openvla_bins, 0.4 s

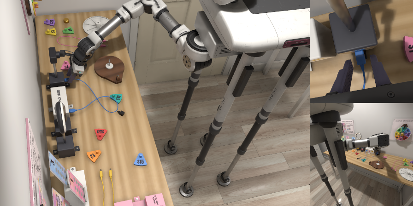R -422 -128 1736, -50 58 64, -24 -80 54, 34. Camera 1408, 11 -60 -79

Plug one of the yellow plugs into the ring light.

175 136 104 123 157 159 78
